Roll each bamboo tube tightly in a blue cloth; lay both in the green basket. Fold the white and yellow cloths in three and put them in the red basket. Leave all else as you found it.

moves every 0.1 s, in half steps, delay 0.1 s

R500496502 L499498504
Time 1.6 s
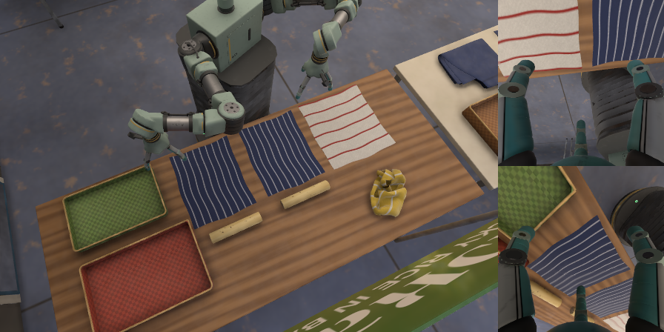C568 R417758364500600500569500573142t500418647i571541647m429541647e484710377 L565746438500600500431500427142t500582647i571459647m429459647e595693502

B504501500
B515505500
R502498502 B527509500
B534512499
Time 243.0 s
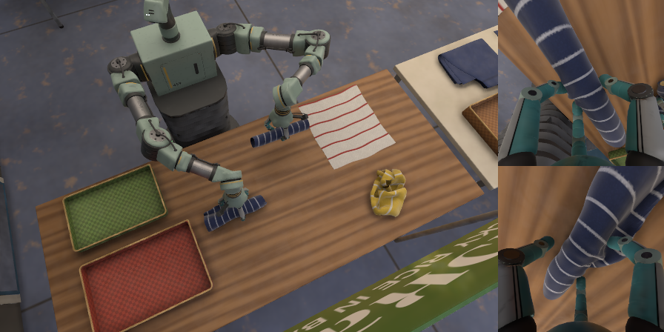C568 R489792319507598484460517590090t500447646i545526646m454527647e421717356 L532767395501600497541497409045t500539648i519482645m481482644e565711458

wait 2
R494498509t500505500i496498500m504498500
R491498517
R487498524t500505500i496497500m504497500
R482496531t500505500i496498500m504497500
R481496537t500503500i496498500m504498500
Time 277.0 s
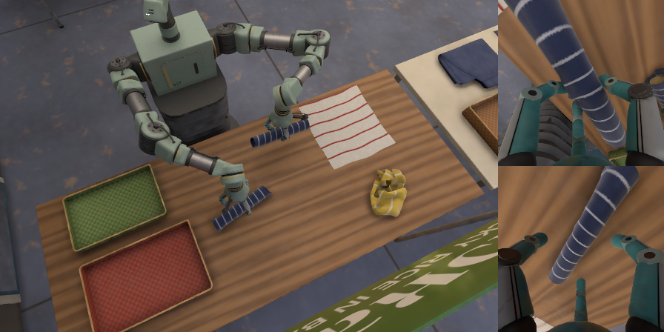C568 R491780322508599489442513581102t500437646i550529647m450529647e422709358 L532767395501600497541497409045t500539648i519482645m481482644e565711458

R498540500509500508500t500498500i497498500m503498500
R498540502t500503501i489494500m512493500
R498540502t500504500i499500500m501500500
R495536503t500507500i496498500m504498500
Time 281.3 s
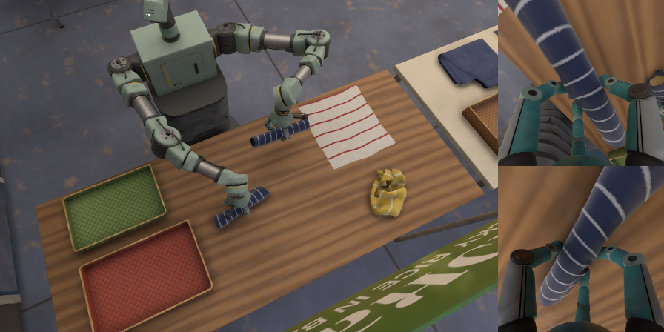C568 R491794322504600494442507581048t500462648i522520645m479519645e428721360 L532767395501600497541497409045t500539648i519482645m481482644e565711458

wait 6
Rt500521494
hold
hold
R497490504
R497482504
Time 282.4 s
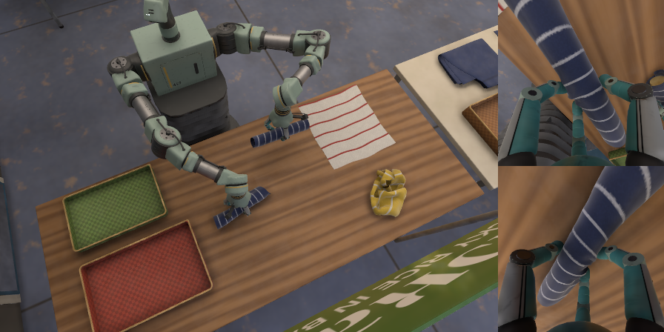C568 R491794322504600494442507581048t500462648i522520645m480519645e428721360 L532767395501600497541497409045t500539648i519482645m481482644e565711458

R497472504
R495464503
R495458503500502498500
R493454503500504498500
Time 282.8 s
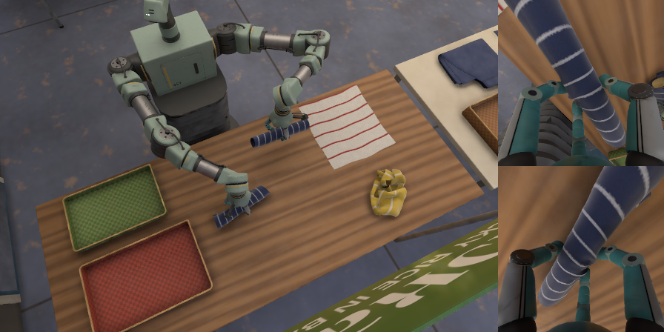C568 R492792322504600494442507581047t500462648i521520645m480519645e428720360 L532767395501600497541497409045t500539648i519482645m481482644e565711458

R491454504502506500500i492488496
R487456506502506500500
R482458511502506500500
R477460512502506500500
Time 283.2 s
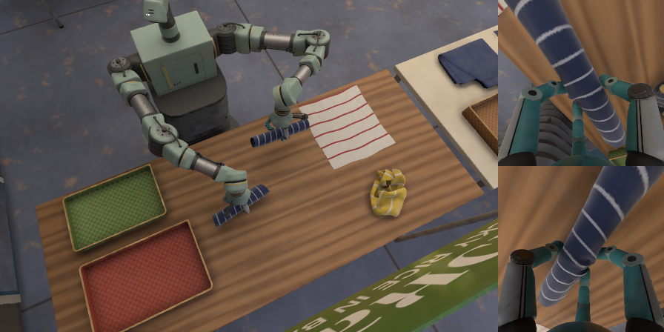C568 R491785322504600495444506583047t500462648i521519645m480519645e427716359 L532767395501600497541497409045t500539648i519482645m481482644e565711458

R471460515502508500500
R469460514502508502500
R466462518502508502500
R466462518502508502500
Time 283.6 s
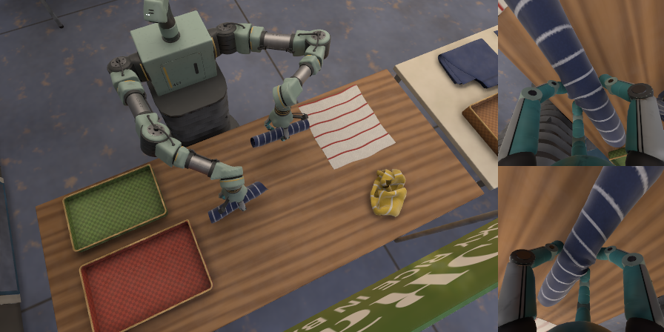C568 R488780324503600496447505585047t500462648i521519645m480520645e422711357 L532767395501600497541497409045t500539648i519482645m481482644e565711458

R466466518502508500500
R466466518502508500500
R468468518502508500500e474472495
R468468518504506501500e478470498
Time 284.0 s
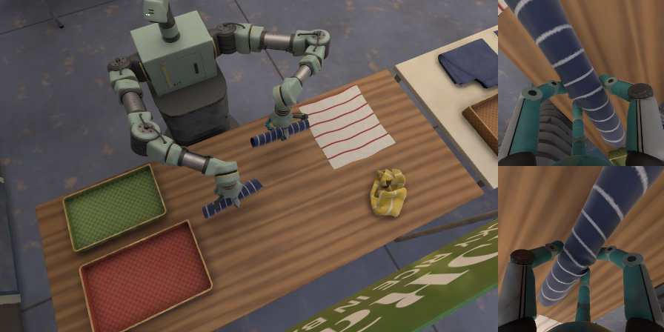C568 R483775327502600496451504587047t500462648i521519645m480520645e416706355 L532767395501600497541497409045t500539648i519482645m481482644e565711458

R468472518504506501500
R468472520504508501500
R467474522504508503500
R467474522504508503500
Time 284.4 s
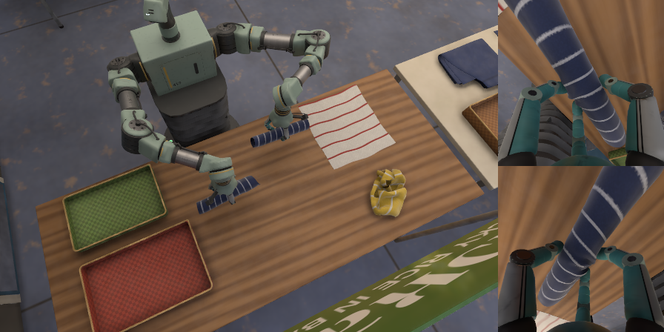C568 R478771330501600498454502589047t500462648i521519645m480520645e411700355 L532767395501600497541497409045t500539648i519482645m481482644e565711458

R469478523502508502500
R470480521502506500500
R474484518502506500500
R479486514
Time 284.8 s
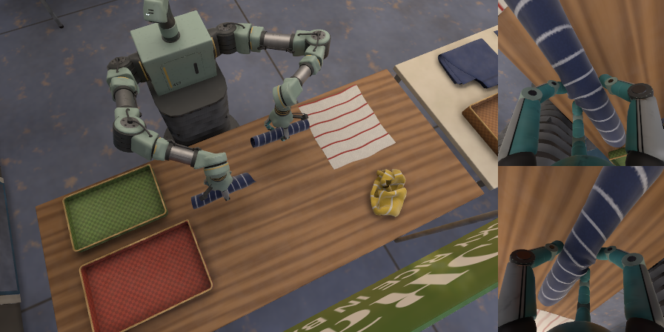C568 R474768332500600499458501591047t500462648i521519645m480520645e407696354 L532767395501600497541497409045t500539648i519482645m481482644e565711458

hold
hold
hold
hold
hold
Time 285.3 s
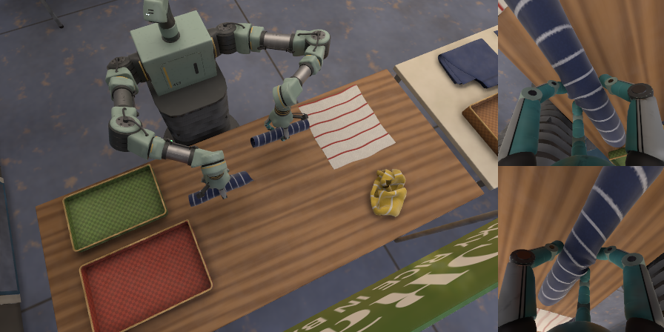C568 R471767334500600500459500591047t500462648i521519645m480520645e404695354 L532767395501600497541497409045t500539648i519482645m481482644e565711458

hold
B500499500
B500498500
B499497500
B499496500
B499495500
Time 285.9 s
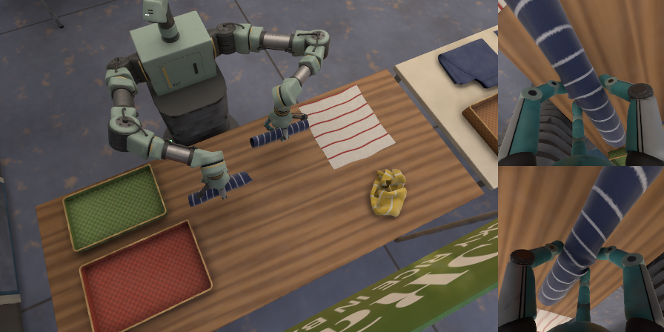C568 R471767334500600500459500591047t500462648i521519645m480520645e404695354 L531767394501600497541497409045t500539648i519482645m481482644e564711458

B500495500
R496496501 B499494500
B499494500
B499493500
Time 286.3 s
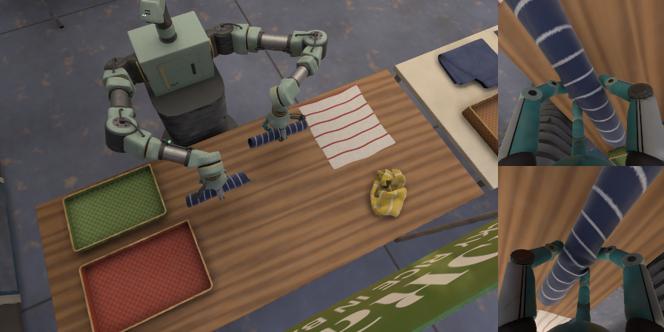C568 R469767333500600500459500591047t500462648i521519645m480520645e402695353 L529767394501600497541497409045t500539648i519482645m481482644e562711457

B499492500
B498491500
B498491500
B499491500
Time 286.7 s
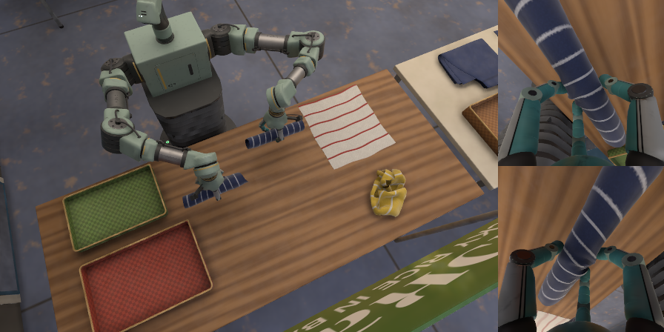C568 R465767332500600500459500591047t500462648i521519645m480520645e399695353 L526767393501600497541497409045t500539648i519482645m481482644e559711457

B499490500
B498489500
B498489500
B498489500
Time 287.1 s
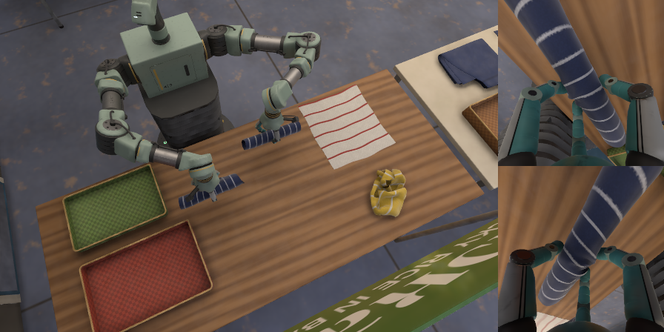C568 R462767331500600500459500591047t500462648i521519645m480520645e395695352 L522767392501600497541497409045t500539648i519482645m481482644e555711456

B499489500
B498488500
B498488500
B498488500
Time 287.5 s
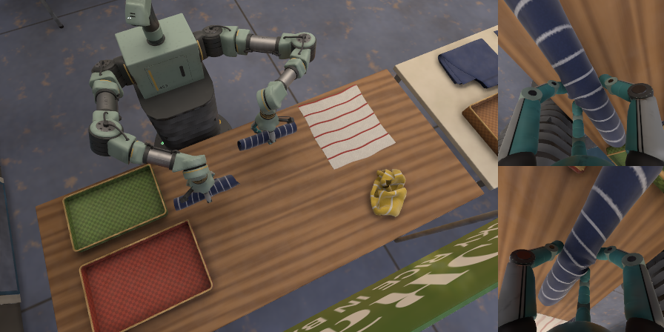C568 R458767330500600500459500591047t500462648i521519645m480520645e391695350 L518767391501600497541497409045t500539648i519482645m481482644e551711454

B498488500
B498488500
B498488499
B499489499
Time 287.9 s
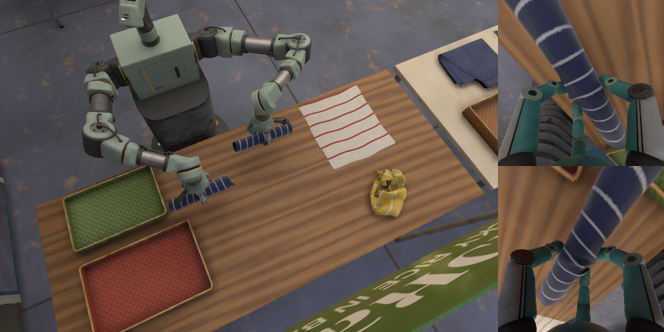C568 R453767329500600500459500591047t500462648i521519645m480520645e386695349 L513767390501600497541497409045t500539648i519482645m481482644e546711453

B499489500
B498489500
B498489500
B498490500
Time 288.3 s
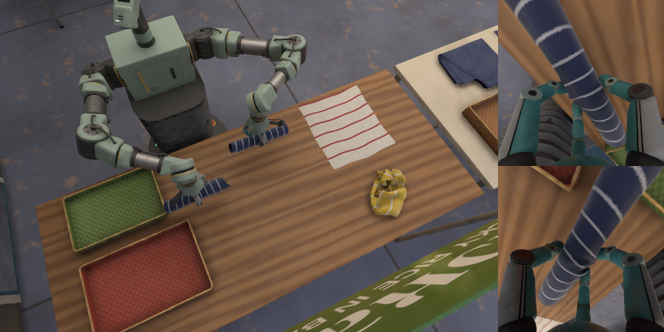C568 R448767328500600500459500591047t500462648i521519645m480520645e381695348 L509767388501600497541497409045t500539648i519482645m481482644e542711452

B499490500
B499491500
B499491500
B498492500
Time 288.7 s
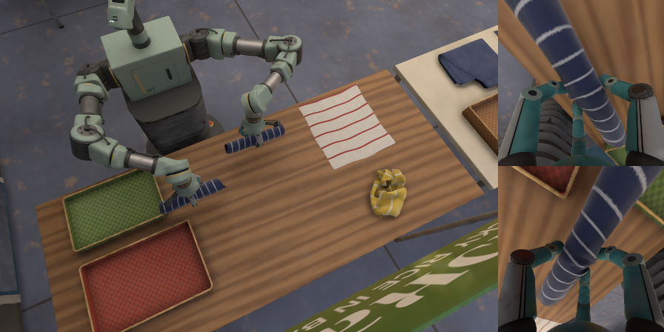C568 R444767326500600500459500591047t500462648i521519645m480520645e377695347 L505767387501600497541497409045t500539648i519482645m481482644e538711451

B498492500
B499493500
B499494500
B499495500
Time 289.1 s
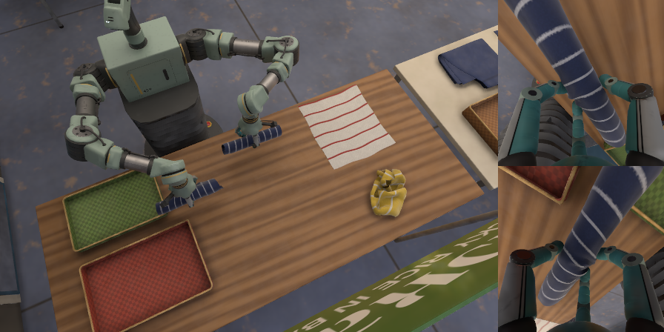C568 R441767326500600500459500591047t500462648i521519645m480520645e374695346 L502767387501600497541497409045t500539648i519482645m481482644e535711450

B499495500
B500496500
B500497500
B500498500
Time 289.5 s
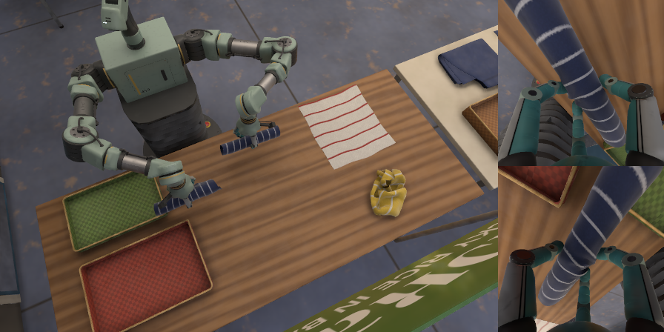C568 R439767325500600500459500591047t500462648i521519645m480520645e373695346 L500767386501600497541497409045t500539648i519482645m481482644e533711449

hold
hold
B500499500
B499497500
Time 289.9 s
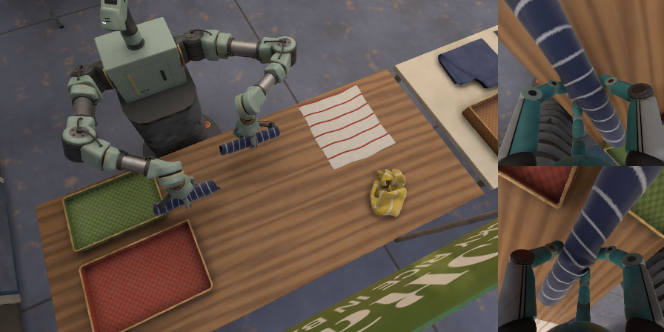C568 R439767325500600500459500591047t500462648i521519645m480520645e372695345 L500767386501600497541497409045t500539648i519482645m481482644e533711449

B499496500
B499495500
B499493500
B499491500
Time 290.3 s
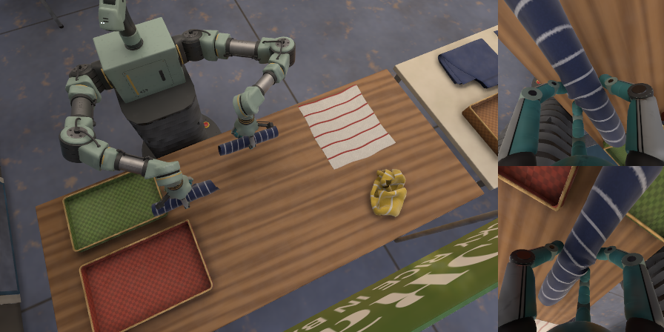C568 R437767325500600500459500591047t500462648i521519645m480520645e371695345 L498767385501600497541497409045t500539648i519482645m481482644e531711449

B499490500
B499490500
B498490500
B498489500
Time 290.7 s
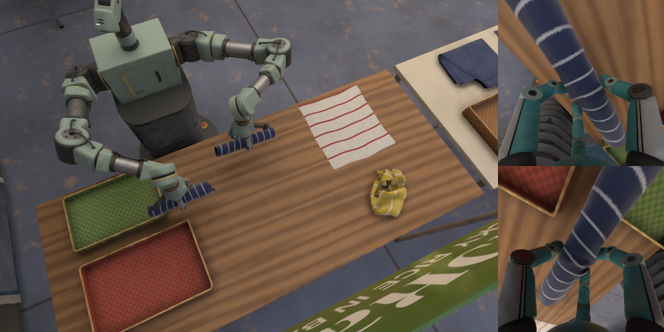C568 R434767324500600500459500591047t500462648i521519645m480520645e367695344 L494767384501600497541497409045t500539648i519482645m481482644e528711448

B498489500
B498489500
B498490500
B499490500
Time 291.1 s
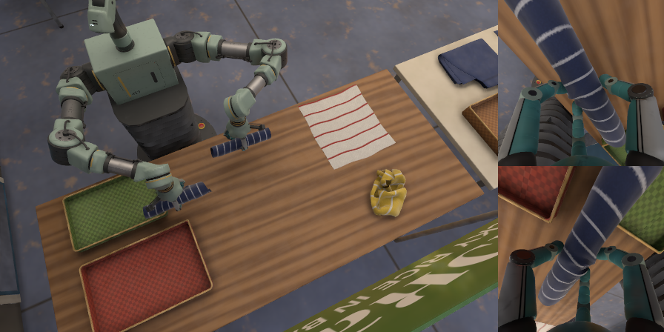C568 R429767323500600500459500591047t500462648i521519645m480520645e363695343 L490767383501600497541497409045t500539648i519482645m481482644e524711447

B499491500
B499492500
B499494500
B499495500
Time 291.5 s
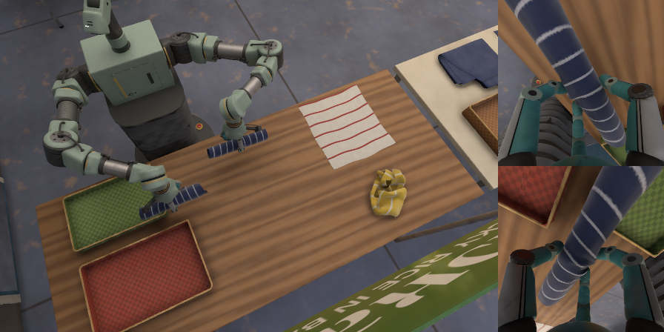C568 R426767322500600500459500591047t500462648i521519644m480520645e359695342 L487767382501600497541497409045t500539648i519482645m481482644e520711446

hold
hold
B500499500
B500498500
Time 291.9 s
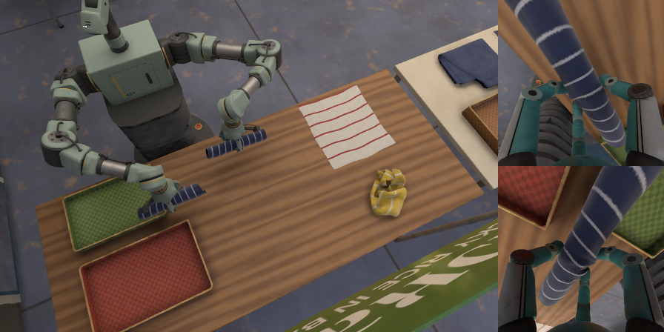C568 R425767321500600500459500591047t500462648i521519644m480520645e358695342 L486767382501600497541497409045t500539648i519482645m481482644e519711446

B500496500
B499494500
B499493500
B498492500
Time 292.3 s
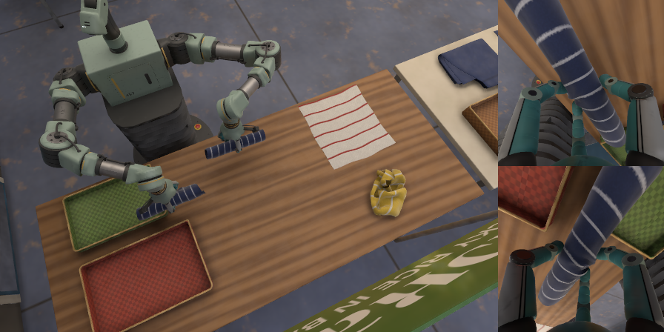C568 R424767321500600500459500591047t500462648i521519644m480520645e357695341 L484767381501600497541497409045t500539648i519482645m481482644e517711445

B498491499
B498489500
B499489500
B499489500
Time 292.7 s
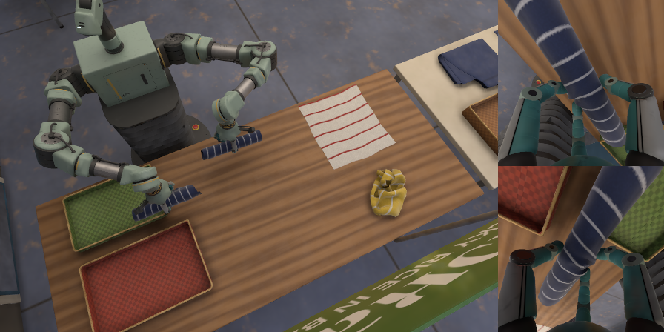C568 R420767320500600500459500591047t500462648i521519644m480520645e353695340 L480767381501600497541497409045t500539648i519482645m481482644e514711444

B498489499
B498489500
R497494504 B498490500
B499491500
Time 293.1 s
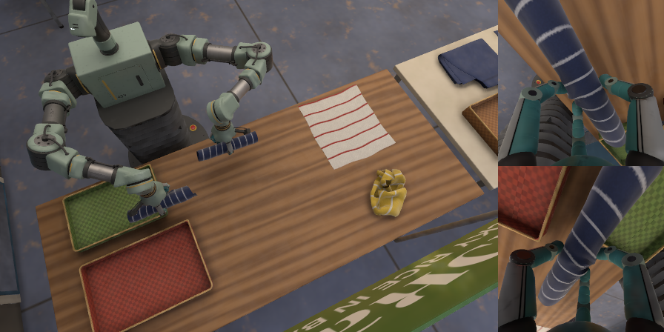C568 R415767319500600500459500591047t500462648i521519644m480520645e349695339 L476767379501600497541497409045t500539648i519482645m481482644e509711443

B499492500
B499493500
B499494500
B499496500
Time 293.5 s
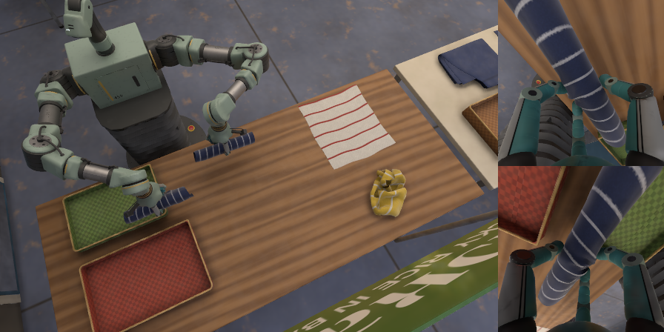C568 R412767318500600500459500591047t500462648i521519644m480520645e346695338 L473767378501600497541497409045t500539648i519482645m481482644e506711442

hold
B500499500
B500498500
B500497500
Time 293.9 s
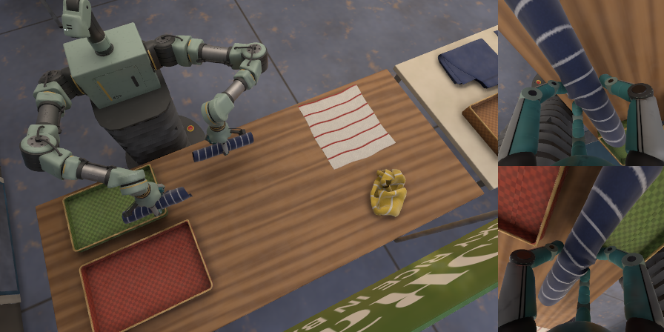C568 R412767318500600500459500591047t500462648i521519644m480519645e345695338 L472767378501600497541497409045t500539648i519482645m481482644e505711442

B499495500
B499494500
B499492500
B499491500
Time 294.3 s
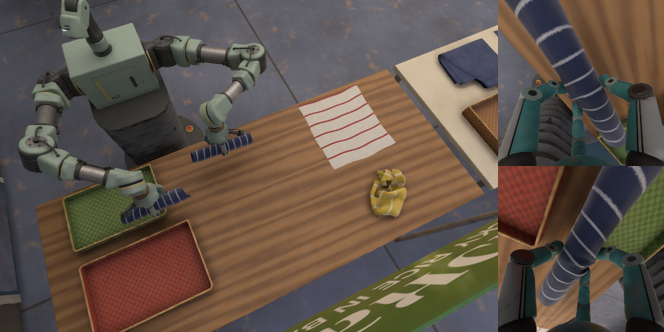C568 R410767317500600500459500591047t500462648i521519644m480520645e343695337 L470767378501600497541497409045t500539648i519482645m481482644e504711441

B498490500
B498489500
B498489500
B498489500
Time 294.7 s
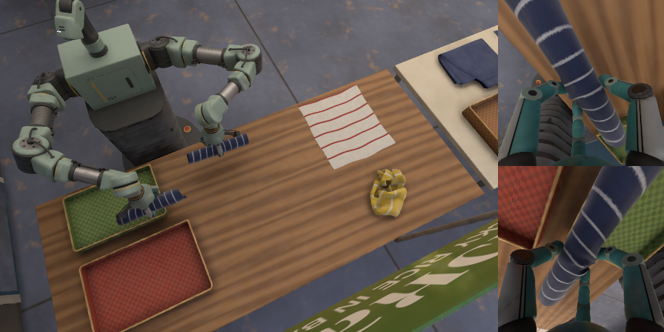C568 R406767316500600500459500591047t500462648i521519644m480520645e339695337 L467767377501600497541497409045t500539648i519482645m481482644e500711440

B498489500
B499489500
B499490500
B499492500
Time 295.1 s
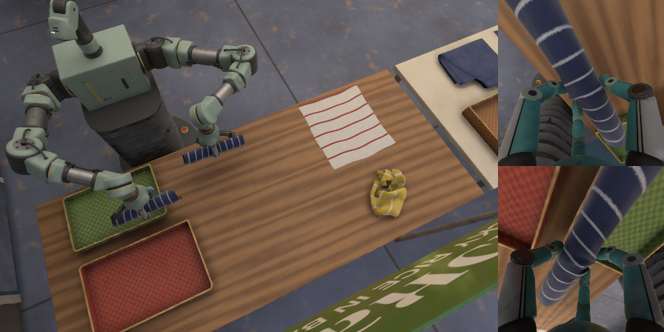C568 R401767315500600500459500591047t500462648i521519644m480520645e335695335 L462767375501600497541497409045t500539648i519482645m481482644e496711439

B499493500
B499494500
B499495500
hold
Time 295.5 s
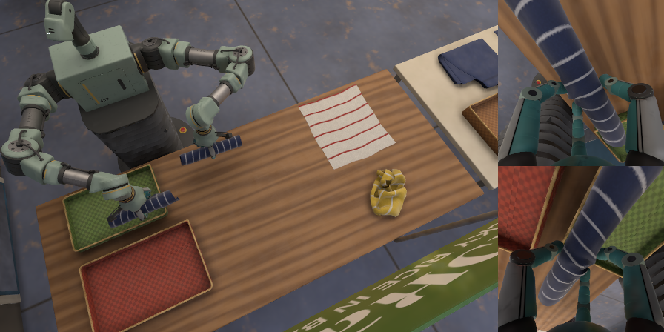C568 R399767314500600500459500591047t500462648i521519644m480519645e332695334 L459767375501600497541497409045t500539648i519482645m481482644e493711438

hold
B500499500
B500498500
B499496500
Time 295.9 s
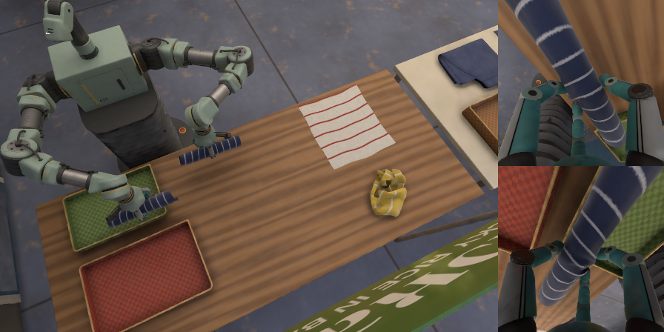C568 R398767314500600500459500591047t500462648i521519644m480519645e331695334 L459767374501600497541497409045t500539648i519482645m481482644e492711438

B499495500
B499494500
B499493500
B499492500
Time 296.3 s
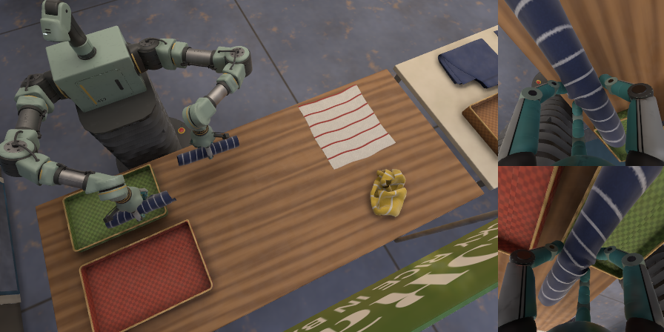C568 R396767313500600500459500591047t500462648i521519644m480520645e329695334 L457767374501600497541497409045t500539648i519482645m481482644e490711437

B499491500
B498490500
B498489500
B498489500
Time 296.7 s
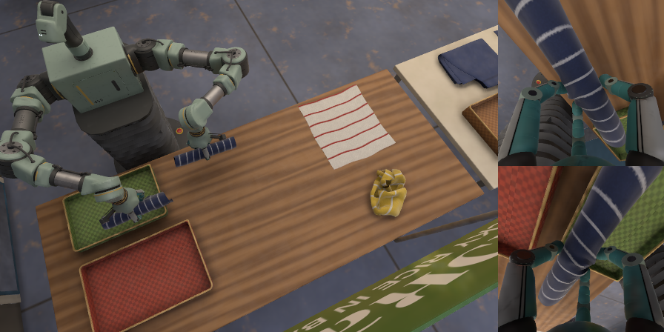C568 R393767312500600500459500591047t500462648i521519644m480519645e326695333 L453767373501600497541497409045t500539648i519482645m481482644e487711436

B499489499
B498488499
B498488500
B498489501
